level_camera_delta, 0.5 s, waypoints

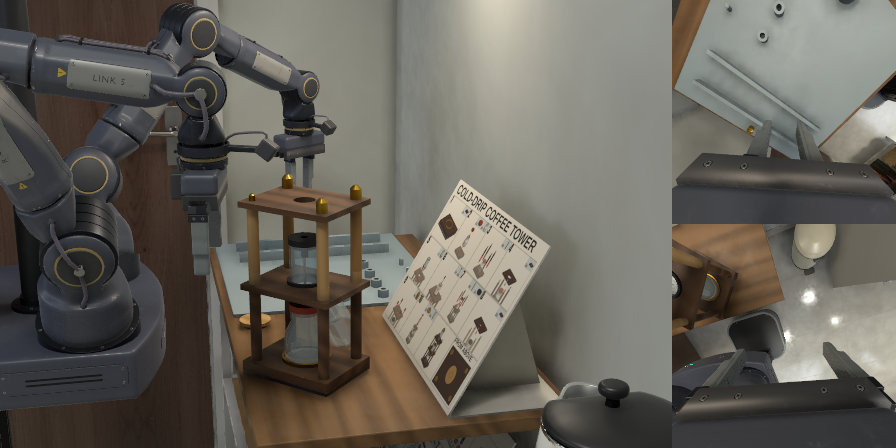R -178 418 1286, 0 100 0, -1 0 -100, 110. L -84 538 2104, -1 100 0, -73 -1 -68, 35. Base. Camera 712, 0 28 96, 100 1 0

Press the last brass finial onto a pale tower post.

R500500501 L499616631500497500500
